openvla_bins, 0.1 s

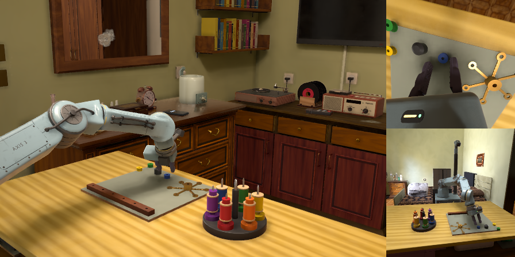R -75 135 1410, 13 73 67, 96 7 -27, 37. Base. Camera 527, 1 -97 -25

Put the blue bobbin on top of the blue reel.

127 134 133 128 129 127 105 128 128 128
